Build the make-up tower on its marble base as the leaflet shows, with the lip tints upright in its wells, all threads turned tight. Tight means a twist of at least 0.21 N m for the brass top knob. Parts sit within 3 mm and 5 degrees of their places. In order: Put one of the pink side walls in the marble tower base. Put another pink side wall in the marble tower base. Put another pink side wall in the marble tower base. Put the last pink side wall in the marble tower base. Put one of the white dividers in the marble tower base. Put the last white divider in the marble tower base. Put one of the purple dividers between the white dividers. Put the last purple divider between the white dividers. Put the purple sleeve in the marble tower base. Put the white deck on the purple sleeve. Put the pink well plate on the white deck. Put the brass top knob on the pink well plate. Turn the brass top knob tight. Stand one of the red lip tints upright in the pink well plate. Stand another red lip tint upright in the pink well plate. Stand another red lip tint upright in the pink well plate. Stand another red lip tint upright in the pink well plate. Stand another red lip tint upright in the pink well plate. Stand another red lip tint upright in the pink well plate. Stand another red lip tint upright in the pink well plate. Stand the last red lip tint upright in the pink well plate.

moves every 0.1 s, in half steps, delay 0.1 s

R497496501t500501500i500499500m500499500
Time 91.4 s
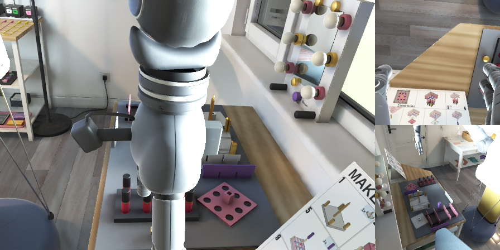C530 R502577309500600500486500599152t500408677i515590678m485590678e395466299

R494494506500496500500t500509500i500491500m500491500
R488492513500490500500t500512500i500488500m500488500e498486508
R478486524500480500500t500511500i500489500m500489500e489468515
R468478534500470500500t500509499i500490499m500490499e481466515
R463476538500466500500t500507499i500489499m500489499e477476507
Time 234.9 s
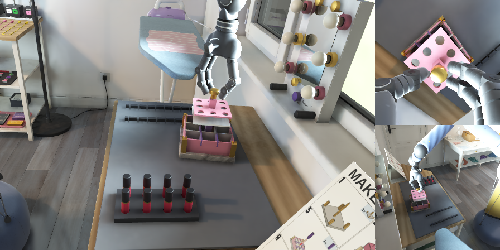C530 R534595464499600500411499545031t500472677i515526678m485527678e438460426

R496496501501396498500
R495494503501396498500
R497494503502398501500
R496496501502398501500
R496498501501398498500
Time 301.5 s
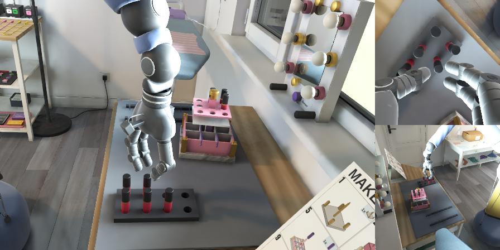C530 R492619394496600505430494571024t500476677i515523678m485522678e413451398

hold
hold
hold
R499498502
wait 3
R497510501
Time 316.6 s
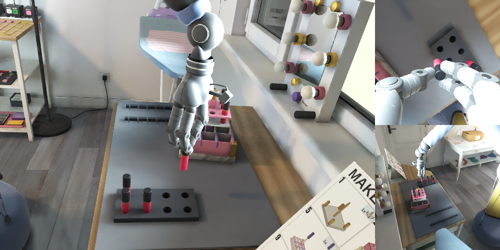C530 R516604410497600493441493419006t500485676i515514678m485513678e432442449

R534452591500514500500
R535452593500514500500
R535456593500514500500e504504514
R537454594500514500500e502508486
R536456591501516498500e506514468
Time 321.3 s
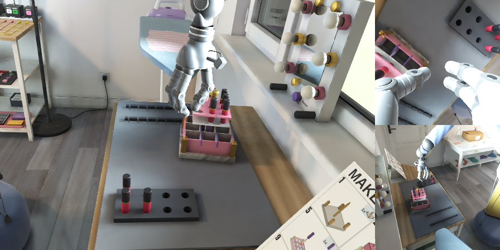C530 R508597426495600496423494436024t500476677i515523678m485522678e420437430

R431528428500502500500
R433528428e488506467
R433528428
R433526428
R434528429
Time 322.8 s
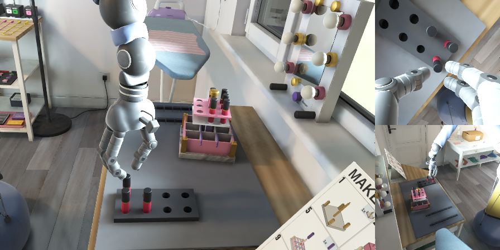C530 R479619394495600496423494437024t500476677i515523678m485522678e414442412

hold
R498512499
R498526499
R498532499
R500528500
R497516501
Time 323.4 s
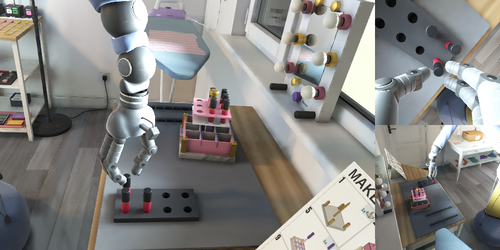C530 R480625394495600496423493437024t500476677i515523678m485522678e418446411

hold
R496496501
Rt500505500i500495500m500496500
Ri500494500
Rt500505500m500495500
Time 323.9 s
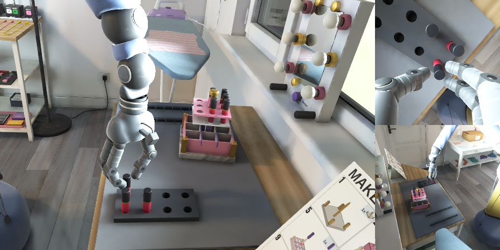C530 R479626394495600496423494437020t500478677i515521678m485521678e418447410

Rt500505500i500494500m500495500
Rt500505500i500494500m500495500
Rt500505500i500494500m500495500
Rt500500499i500499499m500495500
Rm500495500
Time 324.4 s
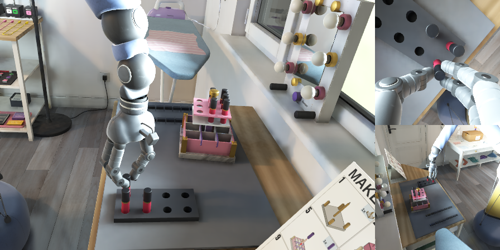C530 R479626394495600496423494437008t500484677i515515679m485514678e418447410

Rt500503499i500496499m500499500
Rt500508498i500494498m500499499
Rt500509497i500493498
Rt500508497m500497498
Ri500493498
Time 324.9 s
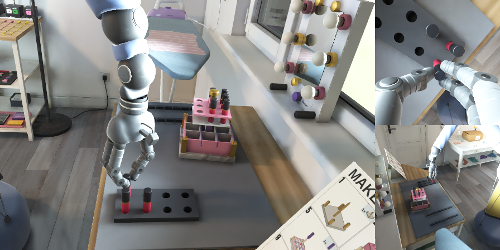C530 R480626394495600496423494437007t500485677i515514679m485514678e418447410

Rt500506498
hold
R498492499
R498476499
R497454501
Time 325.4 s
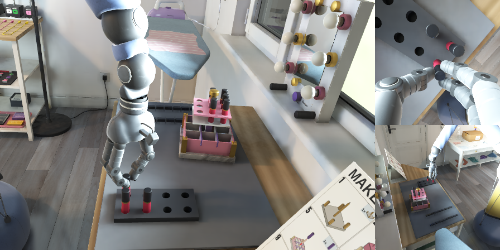C530 R480626394495600496423493437006t500485677i515514679m485513678e417446411

R501426509
R510408522
R522408543t500507498
R533428561t500508497i500492497m500496498
R543450575499498502500i500491497m500495498
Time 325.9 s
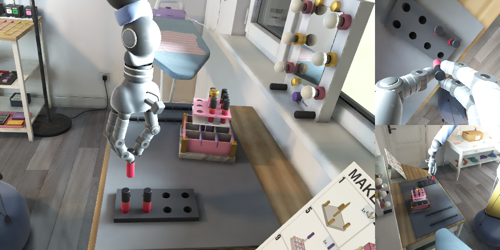C530 R483606401496600495423494437006t500485677i515514679m485513678e409434419

R549464585t500508497e528500543
R549470589500498500500t500507497i500492497m500496499
R549472591t500506498i500493497m500497499e528516517
R547472590500498500500e528524498
R549472589e532532491
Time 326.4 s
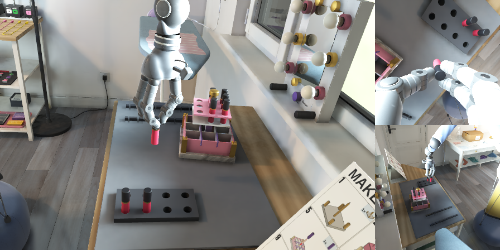C530 R498597426495600494424493435006t500485677i515514679m485513678e414434426

R549472589500498500500e537532497
R547474589
R549472591500498500500
R549472591e543526535
R549472589500498500500e545536525
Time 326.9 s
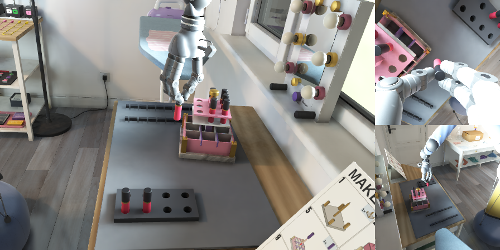C530 R510590448494600494425492434006t500485677i515514679m485513678e423438433

R548474587
R547476589502498501500
R544478585500498500500t500507497
R531498560
R516516530i500492497m500496499
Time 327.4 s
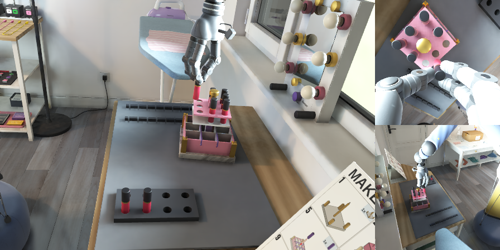C530 R524586473494600493426490433006t500485677i515514679m485513678e432443447

R504518508503498499500t500508497i500491497m500496498
R497508501t500507498i500492498m500496499
Rt500506498i500493498m500497499
hold
hold
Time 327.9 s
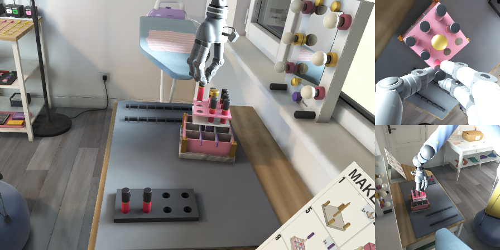C530 R525589474494600494427491432006t500485677i515514679m485513678e433444447

hold
R498496499
hold
hold
R496496499
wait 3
R496500501499502497500
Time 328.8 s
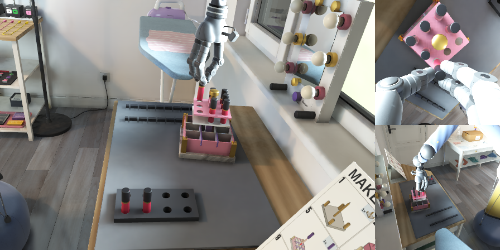C530 R525589474494600494427491432006t500485677i515514679m485513678e433444446

R496504501497502495500
R496508501
R497510501
R498516499
R498520499
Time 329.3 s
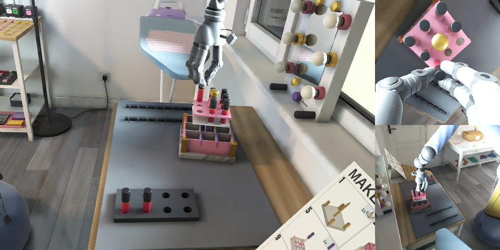C530 R525592474496600493426492433006t500485677i515514679m485513678e434446446

R496522499
R496520499
R496514499
R496506501
R496500501
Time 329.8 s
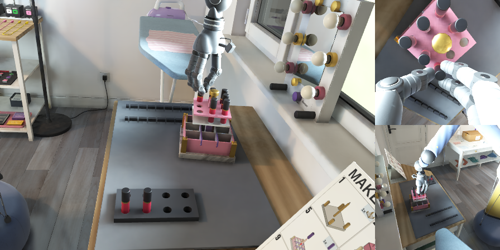C530 R525598474496600493426492433006t500485677i515514679m485513678e436448446

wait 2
Rt500503499i500496499m500499500
R498496499t500501500i500499500m500499500
Rt500498500i500502500m500502500
Rt500497500i500503500m500503500
Rt500496500i500504500m500504500
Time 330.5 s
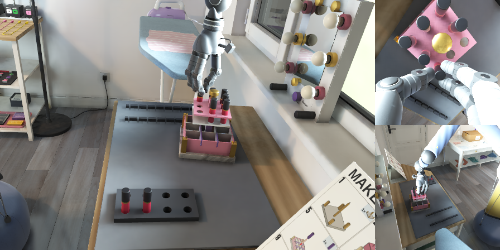C530 R525598474496600493426492433009t500484677i515516680m485514678e436449446

Rt500496500i500504500m500504500
Ri500504500
Ri500502499
Rt500500499i500500499
Ri500499499
R496486499i500499499
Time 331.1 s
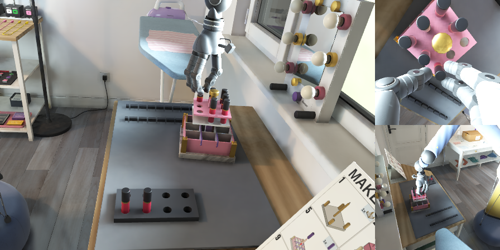C530 R525598474496600493426492433017t500480677i515520679m485518678e436449446

R495466496
R488450477500498500500t500496500i500503500m500504500
R477446447502494501500
R469462421502490501500i500503500m500504500
R465490405500488500500
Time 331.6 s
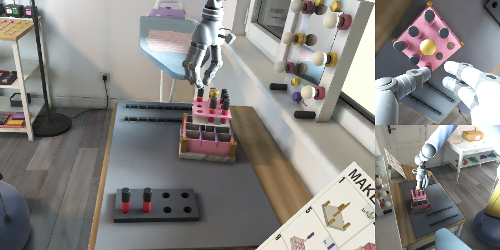C530 R521588464496600494429493430023t500476676i515522678m485522678e428442439

R464512401500488500500
R464520402500488500500
R462518402500488500500
R462514402500488500500
R461514399499488502500
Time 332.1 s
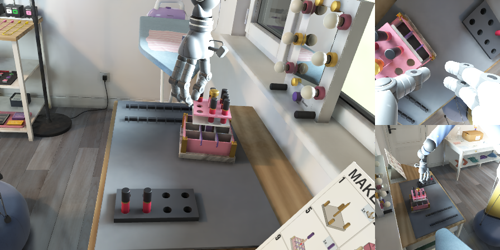C530 R511593435497600494438494422024t500476676i515522678m485523678e420440425

R461516399499488502500
R463518400500488500500e488504471
R463518400500488500500
R462516402500488500500
R460516401500490500500
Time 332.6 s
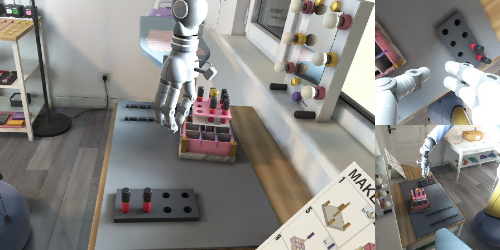C530 R503598410497600495447494416024t500476676i515522678m485523678e414439416

R463518400498490499500
R464524402498488499500
R467540414500490500500
R472564430500492500500
R481574454500494500500
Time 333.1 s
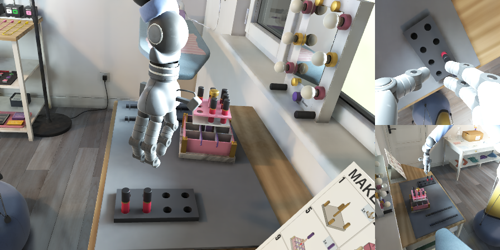C530 R494609386497600495455494411024t500476676i515522678m485523678e413444408

R490562478
R494538494
hold
R497498501498500499500
hold
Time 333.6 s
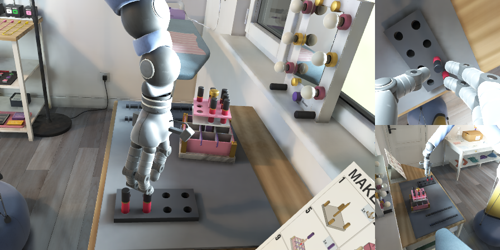C530 R493619383497600494456494410024t500476676i515522678m485523678e416449405

hold
hold
hold
hold
R497496501
hold
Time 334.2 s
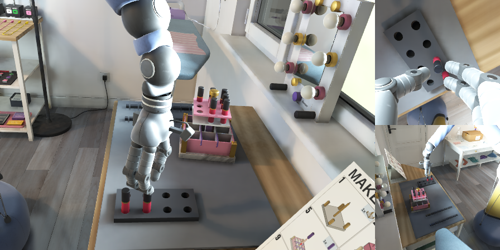C530 R493619383497600494456493410024t500476676i515522678m485523678e417449406

hold
R498498499
R498500499
R498510499
R498522499501500498500
R499530497
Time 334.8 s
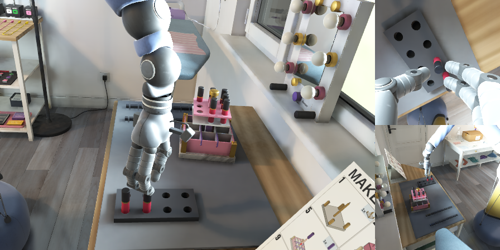C530 R493621383497600494456493410024t500476676i515522678m485523678e418451405

R498528499
R497516501
hold
hold
Rt500504500i500496500m500496500
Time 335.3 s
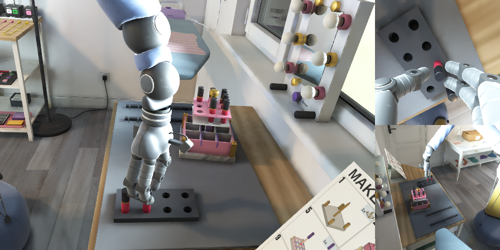C530 R494626383498600494456494410024t500476676i515522678m485523678e420454404

Rt500505500i500495500m500495500
Ri500495500m500495500
Rt500505500i500495500m500495500
Rt500505500i500495500m500495500
Rt500505500i500495500m500495500
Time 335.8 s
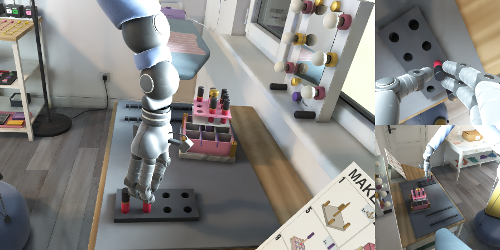C530 R494626383498600494456494410011t500483677i515516678m485516678e420454404

Rt500505500i500495500m500495500
Rt500501500i500499500m500499500
Rt500503499i500498499m500497499
Rt500506497i500496498m500495498
Rt500508496i500494497m500493497
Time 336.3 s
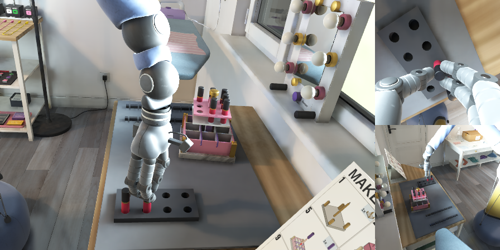C530 R494626383498600494456494410007t500485677i515513678m485515679e420454404

hold
Rt500508497i500494498m500492497
hold
hold
R498474499
R499448502
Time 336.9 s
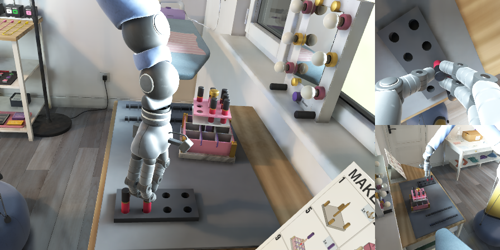C530 R494625383498600494456494410006t500485676i515513678m485514678e419453404

R502416513
R505402529500502500500
R517408552500504500500
R527428574500506500500
R535450589500506500500
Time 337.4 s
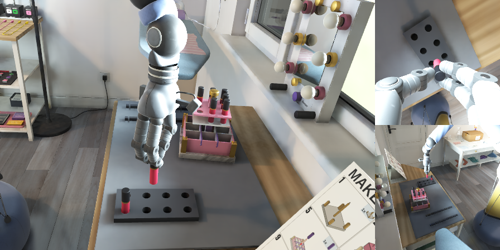C530 R498603394499600494454494412006t500485676i515513678m485514678e412440412

R538466598500506500500
R537472600500506500500
R537470602502508501500
R537468602502508501500
R537468602500506500500
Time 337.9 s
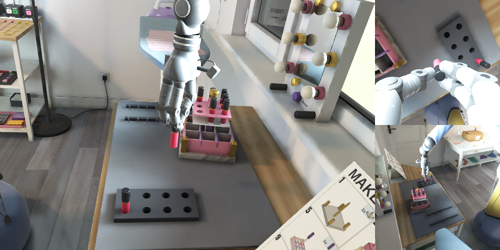C530 R508595421498600494448494415006t500485676i515513678m485514678e417439422

R537470602500506500500
R537470600503506499500
R537470602503508499500
R537470602501508498500
R537470602500506500500
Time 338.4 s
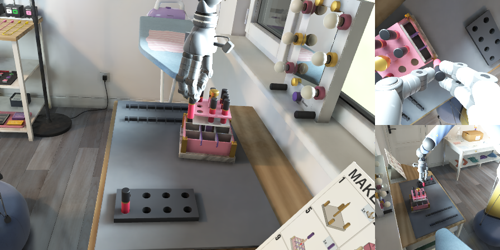C530 R519588448498600494442494419006t500485676i515513678m485514678e424439434

R534476597502506501500
R524498569
R513520538501502498500
R504518514
hold
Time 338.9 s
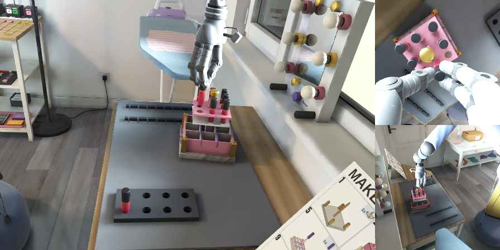C530 R525589464497600494440493420006t500485676i515513678m485514678e430442443

hold
hold
hold
hold
hold
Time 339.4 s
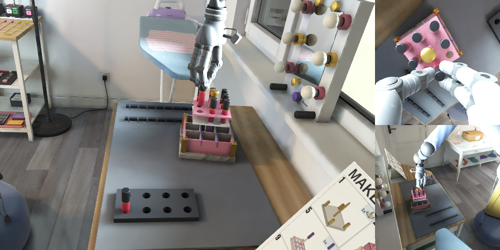C530 R525589465498600494440494420006t500485676i515513678m485514678e430442442

R496496501
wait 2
R496496499
hold
R496498499
R496502501501500503500
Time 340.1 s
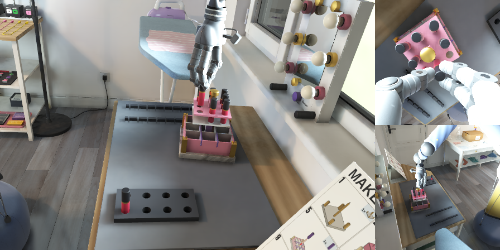C530 R525589464498600494440494420006t500485676i515513678m485514678e430442442

R497506501501500504500
R498508499
R498512499
R496516499
R496520499
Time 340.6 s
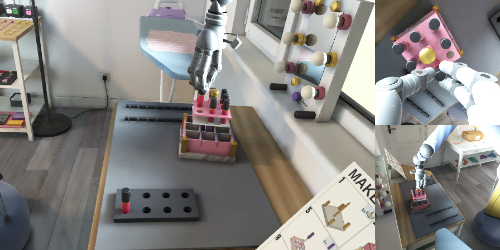C530 R525593465496600494440493420006t500485676i515513678m485514678e432444442

R496524499
R498520499
R498510499
R496502501
R496498501
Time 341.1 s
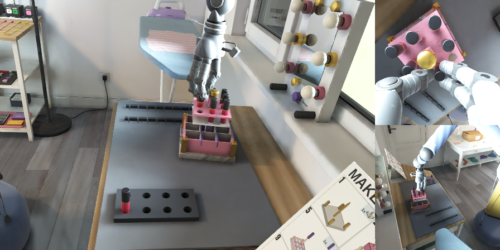C530 R525597465496600494440493420006t500485676i515513678m485514678e434447442

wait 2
Rt500504499i500498500m500496499
Rt500499500i500499500m500499500
Rt500498500i500502500m500502500
Rt500497500i500503500m500503500
Rt500497500i500504500m500504500
hold
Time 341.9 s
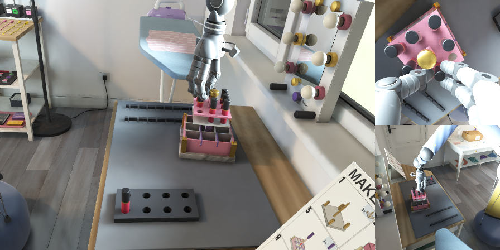C530 R525598465496600494440493420012t500482677i515515678m485517678e435447442

Ri500503500
hold
R496484499
R495466496500502500500
R487454481501508498500t500495500i500505500m500504500
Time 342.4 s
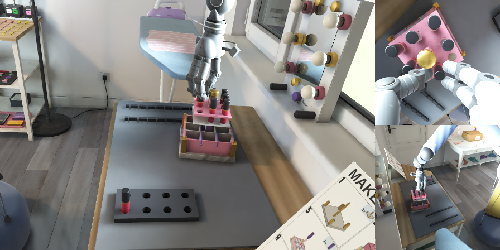C530 R525595464496600494440493421015t500481677i515518678m485519679e433446442

R473450454501516498500
R460466428500522500500t500496500i500504500
R455496417500526500500
R452520413500528500500
R452526413500528500500
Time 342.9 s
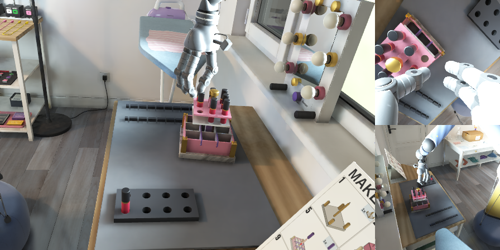C530 R515591446496600496424494435024t500476677i515523678m485522679e423442426

R452524413500530500500
R450522413500530500500
R449522410498528499500
R451522411498528499500
R453524411499530502500
